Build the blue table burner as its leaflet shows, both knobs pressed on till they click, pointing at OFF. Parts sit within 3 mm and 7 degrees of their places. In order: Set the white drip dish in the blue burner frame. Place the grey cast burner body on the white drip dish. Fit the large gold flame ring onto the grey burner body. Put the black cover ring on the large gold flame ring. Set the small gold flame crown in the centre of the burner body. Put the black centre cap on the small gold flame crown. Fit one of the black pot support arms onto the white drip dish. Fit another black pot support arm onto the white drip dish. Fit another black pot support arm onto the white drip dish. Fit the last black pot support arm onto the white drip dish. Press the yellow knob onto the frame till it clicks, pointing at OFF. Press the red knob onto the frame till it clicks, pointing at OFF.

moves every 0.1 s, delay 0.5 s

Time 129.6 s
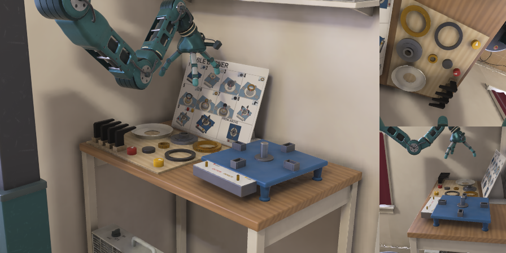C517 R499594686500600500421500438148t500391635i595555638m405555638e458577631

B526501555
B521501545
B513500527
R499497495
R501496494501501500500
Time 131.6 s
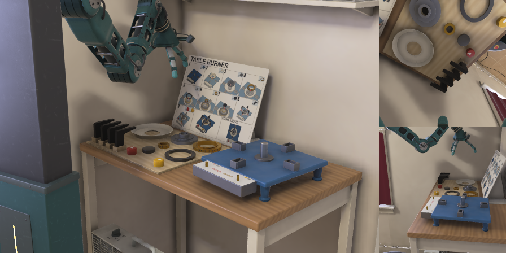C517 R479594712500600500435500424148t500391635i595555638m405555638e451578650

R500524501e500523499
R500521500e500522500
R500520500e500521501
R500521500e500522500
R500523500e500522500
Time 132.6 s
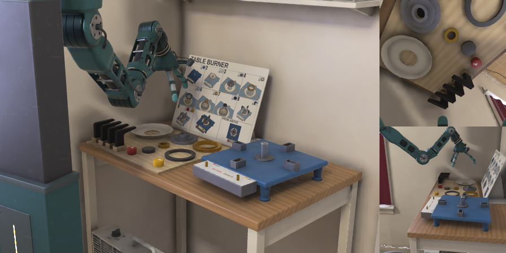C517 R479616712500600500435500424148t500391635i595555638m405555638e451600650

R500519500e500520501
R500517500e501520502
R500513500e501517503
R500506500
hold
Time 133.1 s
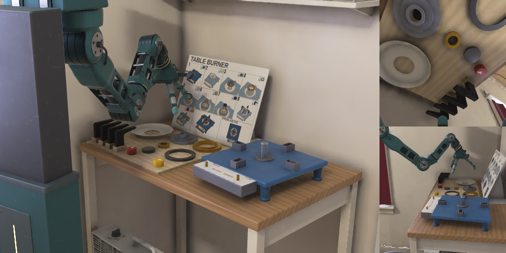C517 R479627712500600500435500424148t500391635i595555638m405555638e451611649

hold
R500502499
hold
Rt500503502i499499500m501499500
R499501503t500507505i495497502m505497502
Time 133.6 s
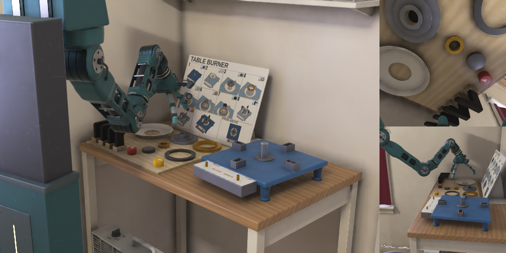C517 R479633713500600500435500424148t500391635i595555638m405555638e451617650

R497503506500499500500t500506505
R493506514500498500500t500501501i498499501m502499501
R490509522500497500500t500506503i491495506m509495506
R486513531499495500500t500501501i499499501m501499501
R482516539500494500500t500504502i492495505m508495505
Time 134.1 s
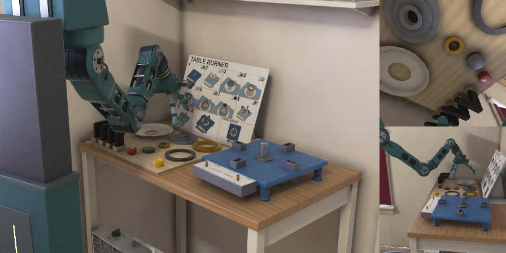C517 R479634712500600500435500424148t500393636i594554638m406554638e451617650

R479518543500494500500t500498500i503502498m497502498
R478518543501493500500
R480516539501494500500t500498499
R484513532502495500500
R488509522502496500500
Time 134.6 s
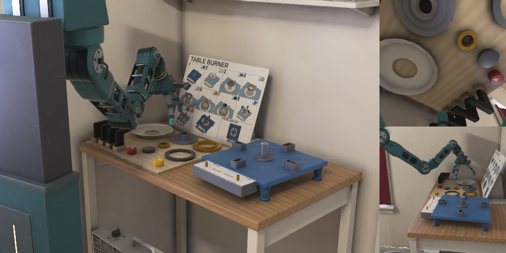C517 R474639723500600499440499420148t500400641i586550643m414550643e448612656

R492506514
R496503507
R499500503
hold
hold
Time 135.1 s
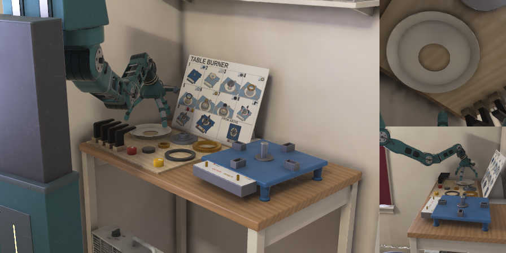C517 R465647743500600498449498414148t500398641i588551641m412551641e444599665

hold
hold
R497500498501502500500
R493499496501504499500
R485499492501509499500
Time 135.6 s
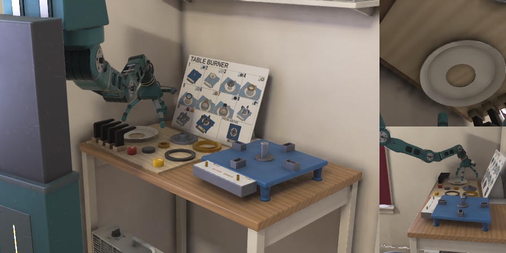C517 R463648746500600500449499414148t500398641i588551641m412551641e443597666

R479498489501513500500
R475498485501515500500
R476498483500513500500
R483500485499508500500
R491501489498504500500
R496501494
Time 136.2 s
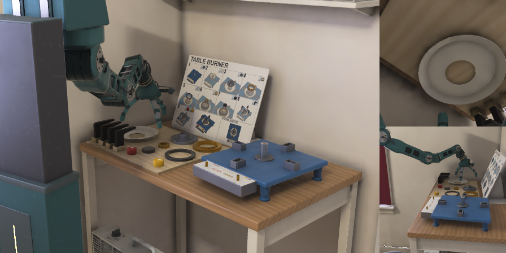C517 R459647743500600501442501419148t500398641i588551641m412551641e439603663

hold
hold
hold
R501505500
R501511500499499500500
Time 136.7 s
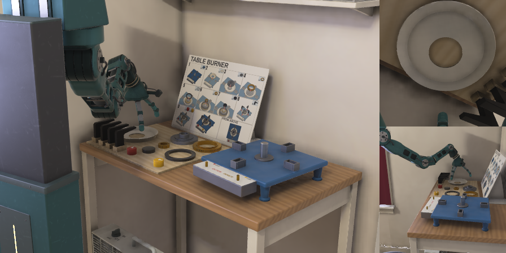C517 R450647737501600502429502429148t500398641i588551641m412551641e434609660

R501518500
R500520501
R500517500
R500511500
hold
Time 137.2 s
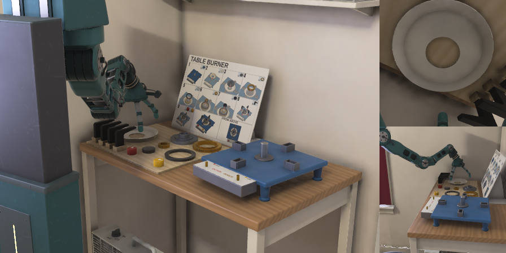C517 R450649736501600500430500429148t500398641i588551641m412551641e434609660

hold
R500500500
hold
Rt500502503i499499501m501499501
Rt500508506i494496505m506497505
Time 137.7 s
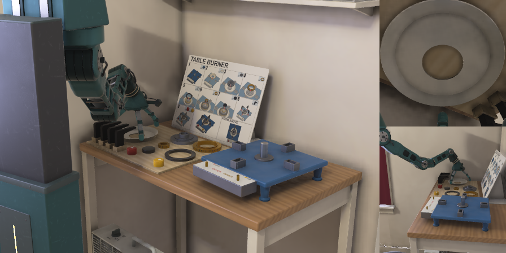C517 R450656736500600500430500429148t500398641i588551641m412551641e434611659

Rt500512508i490494507m511494508
Rt500513508i488493509m512493509
Rt500510506i489494507m511493507
Rt500507504i491495505m509495505
Rt500496497i499500500m501499500
Rt500501499i494496503m507496503
Rt500507501i487492505m514492505
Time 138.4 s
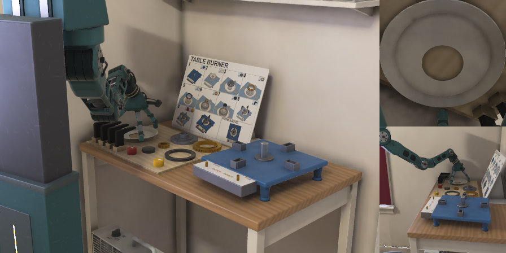C517 R450656736500600500430500429148t500408648i582547646m419547647e434611659

Rt500512504i481489507m520488507
Ri481489506
Rm519489506
hold
R500495500
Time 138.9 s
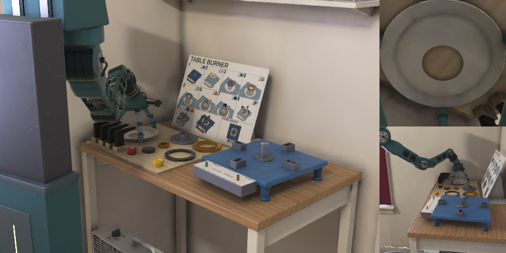C517 R450656736501600500430500429148t500412649i576544651m425544651e434611659

R501490500
R505483500501501499500
R511479498502503498500
R523481495504505495500
R534487492505507493500
R545492485506510492500
R551491479506513492500
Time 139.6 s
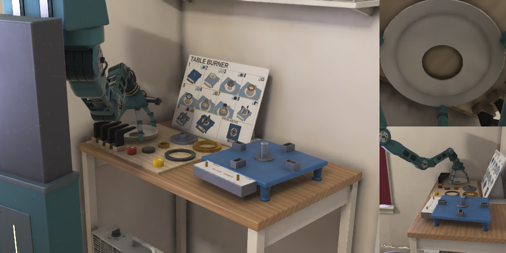C517 R451653736501600500430501429148t500412650i575543651m425543651e434610659

R551489469503515496500
R547484463500517500500
R545484459498517502500
R544485457498518502500
R544487457499518502500
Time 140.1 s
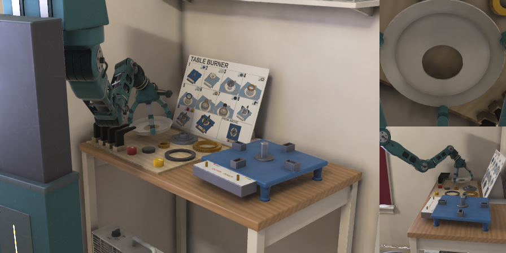C517 R470646730513599508421516441148t500412650i575543651m425543651e440616654

R544488457499517502500
R545488457499517501500
R544488456499518501500
R543487456499518501500
R543487456499517501500
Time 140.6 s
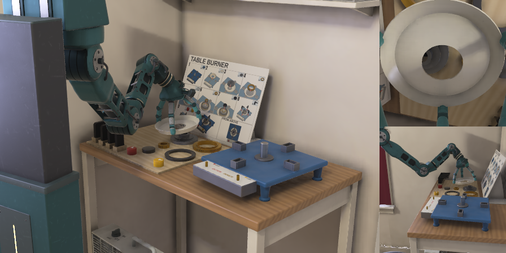C517 R491639712513599504407514466148t500412650i575543651m425543651e449619650

R543487456499517501500
R543487456500517501500
R543487456500518501500
R543487456500518500500
R543488455500518500500
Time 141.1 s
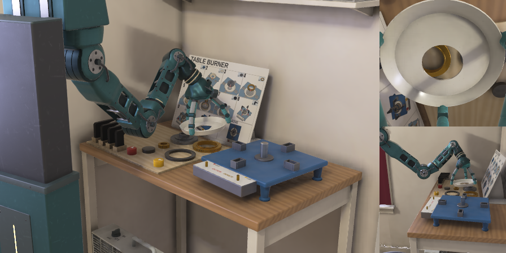C517 R517633686511599499401511499148t500412650i575543651m425543651e465618643

R541491454500517501500
R539496455501517503500
R536500458502516503500
R529503465503514503500
R521504473503511503500
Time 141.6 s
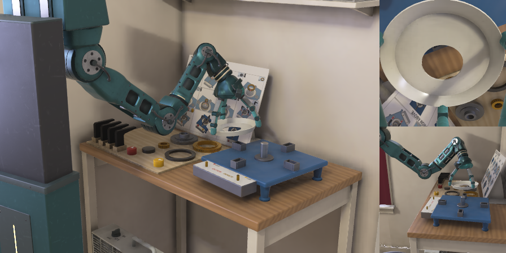C517 R539627663508600497405509531148t500412650i575543651m425543651e480613636

R514502482502508502500
R508501489501505501500
R503500495
hold
R500499500
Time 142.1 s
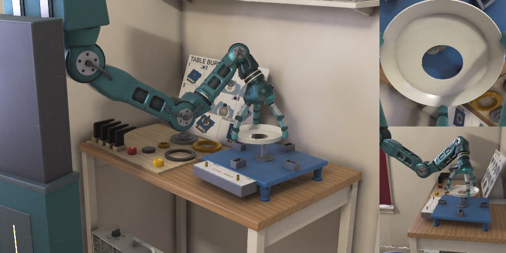C517 R556627643501600499417501555148t500412650i575543651m425543651e493607626

hold
R500500500
R500505501
R500511502
R500519501
R500524500
R500523500
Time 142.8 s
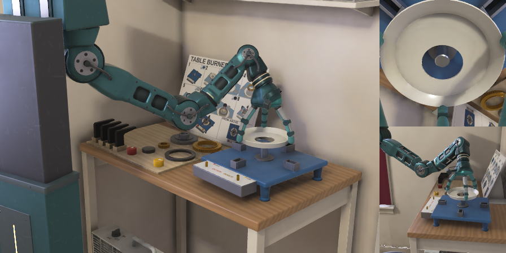C517 R558628640500600500419500559148t500412650i575543651m425543651e495605624

R499519500
R499513500
R500509500
R500506500
R499505500
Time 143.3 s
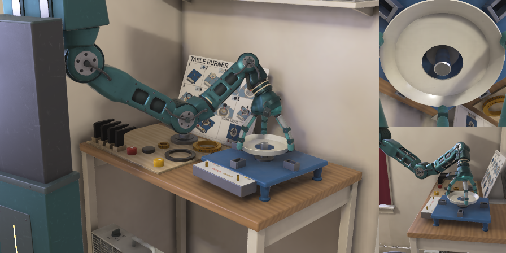C517 R559635641500600500419500559148t500412650i575543651m425543651e493609623

hold
R500501500
R500501500
hold
Rt500508503i487493505m514492505
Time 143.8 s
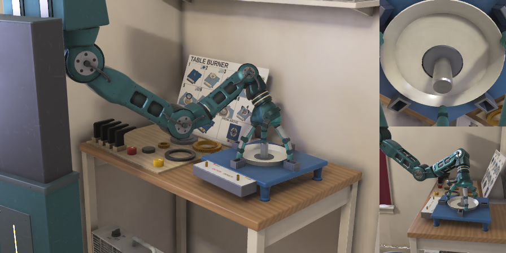C517 R559643641500600500419500559148t500412650i575543651m425543651e491612622

Rt500503501i496498502m505497502
Rt500499500i501500500m499500500
Rt500499499i501500499m499501499
R500501500t500498499i501501499m499501499
Rt500498498i502501498m498501498
Rt500494496i505503496m495503496
Rt500493496i507504495m493504495
Rt500495497i505503496m495503496
Rt500498499
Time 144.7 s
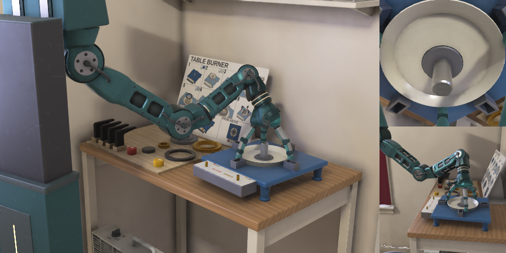C517 R558643641500600500419500559148t500410649i577544650m423544650e491612622

hold
hold
hold
hold
R500495500t500507505i497498503m503498503
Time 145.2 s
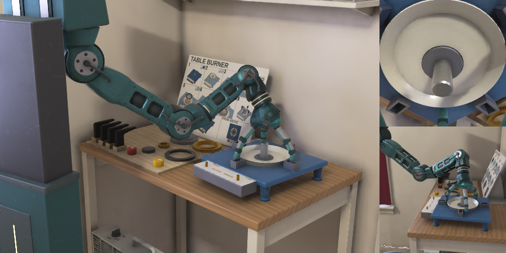C517 R558643641500600500419500559148t500403644i583548645m417548645e491612622

R500490500t500513508i492496506m508496506
R500482500t500513507i491495507m509495507
R499476501500499500500t500510504i490494506m509495506
R497476506500497500500t500506501i490494503m510494503
R494480513499494500500t500504500i490494501m510494501
R489488523498491499500t500503500i490494500m510494500
R484496531498488499500t500504500i496498500m504498500
R477502540499485499500t500508500i496498500m504498500
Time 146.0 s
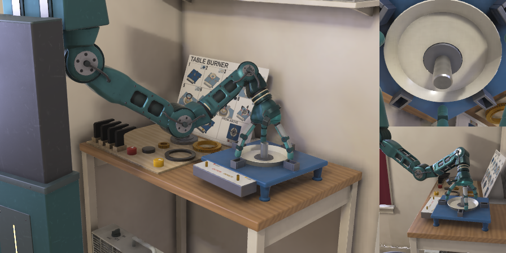C517 R559638641500600500419500559148t500415652i577544650m424544650e492609623

R471505545500484500500t500500501i496498501m504498501
R466508548500484501500t500504502i489494502m511494502
R465509548500485502500t500502500i499500500m501499500
R464510547500486502500t500504499
R463510546500486502500t500499499i502501499m498501499
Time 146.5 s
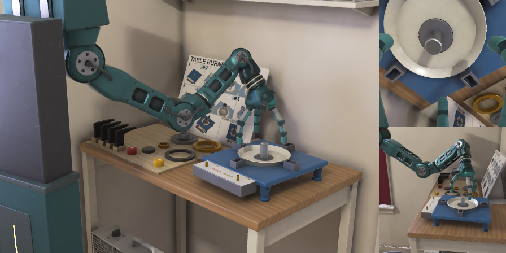C517 R554631649502600498412502548133t500422653i563536652m437537652e491608628

R463510546501485501500t500504501i493496501m507496501
R463510546501485501500t500502500i501501500m499501500
R463510546501486501500
R463509546501486501500i505503499m495503499
R462509546501485501500t500499499
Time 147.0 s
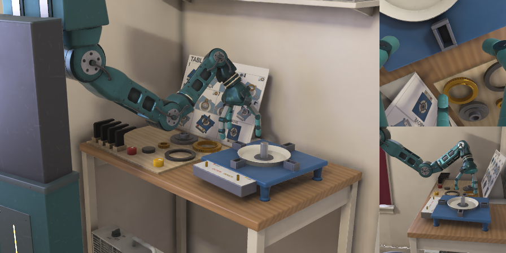C517 R535635676500600498402501520123t500428653i559534653m441534653e477611640

R462510546502485501500
R464510543502486500500
R467510539501487500500
R472510532501489500500
R478508525501492499500
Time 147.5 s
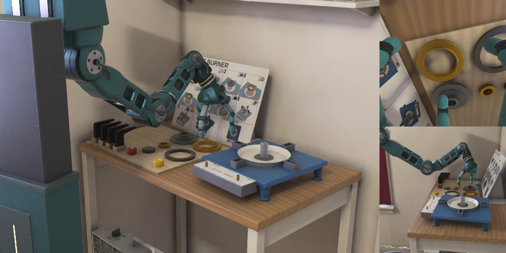C517 R516640700499600499400499493123t500430653i560535653m440535653e466610650

R485506516501494499500
R491503510
R496501504501498500500
hold
R500500500500500500500
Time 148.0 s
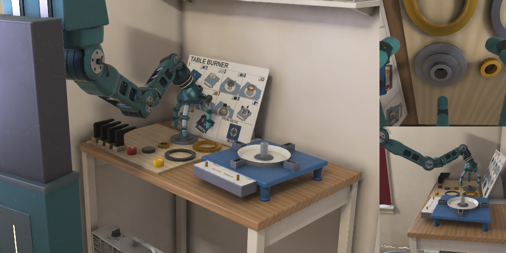C517 R499646720499600499405499470124t500429652i561535653m439535653e458606657

hold
R500500500
hold
R501503499
R501507500
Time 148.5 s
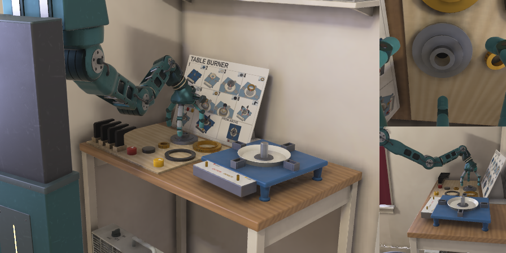C517 R495647724500600500406500466124t500429652i561535653m439535653e456605658

R500514500
R500518500
R500519500
R500515500
R500511499
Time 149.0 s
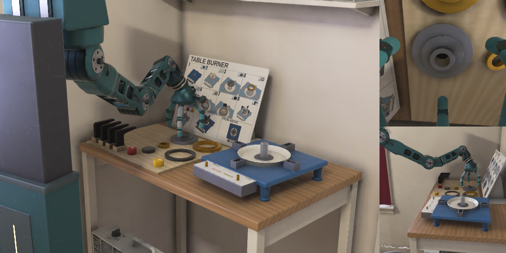C517 R495648724500600500406500466124t500429652i561535653m439535653e456605658

R500507500
hold
R500501500
hold
hold
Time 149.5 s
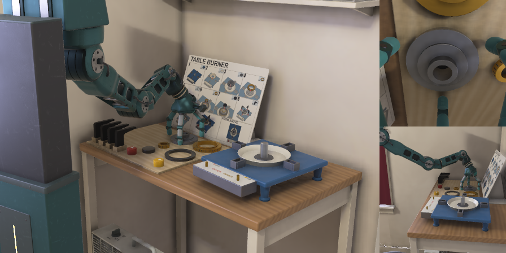C517 R495656724500600500406500466124t500429652i561535653m439535653e456607657

Rt500508500i495497500m505497500
Rt500513500i490494500m510494500
Rt500512500i489494500m511494500
Ri489494500m511494500
Rt500498500i495497500m504497500
Rt500498501i493496501m507496501
Rt500505501i486492500m513492500
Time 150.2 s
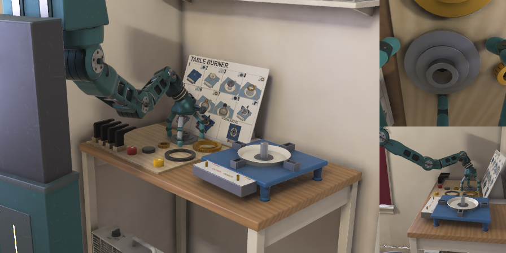C517 R495657724500600500406500466119t500434652i560534652m441534652e456607657

Rt500512500i480489498m519489498
Ri481489498
Rt500516498i476486496m523487496
hold
hold
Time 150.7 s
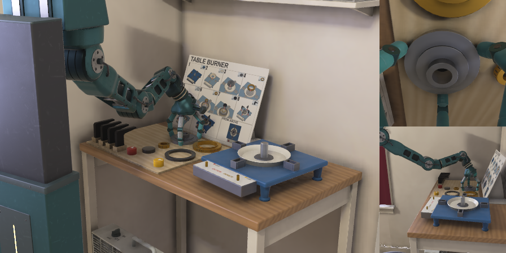C517 R495657724500600500406500466100t500439653i550529652m451528652e456607657

R500499501
R500494501500500499500
R502485499500501499500
R504475496500502499500
R509471488500505500500
R516473478500508501500
R525477468499512501500
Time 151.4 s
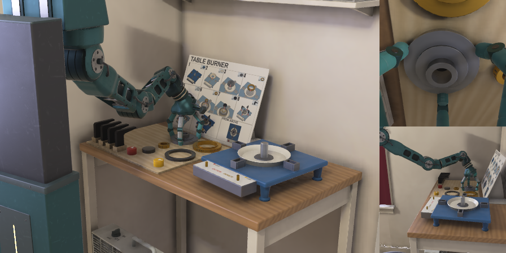C517 R495657724499600500406499466096t500442652i548528652m453527652e456607657

R533480461499516501500
R536482456499518500500
R537482453498518499500
R537482452498518499500
R538482452498519499500
